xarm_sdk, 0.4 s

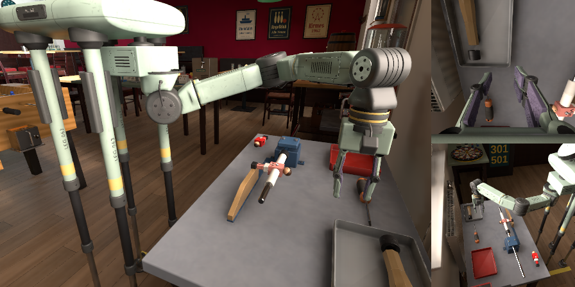R 778 -113 897, 1 0 -100, -100 1 -1, 44. Base. Camera 700 -639 1177, -39 85 -36, 91 41 -1
arm.set_servo_cartesian([778.4, -113.1, 897.1, -179.5, 0.1, -90.5])
arm.set_gripper_position(309)
base.move(0.0, 0.0, 0.0)

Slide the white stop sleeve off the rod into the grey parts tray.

arm.set_servo_cartesian([683.3, -76.6, 898.0, -180.1, 0.1, -90.5])
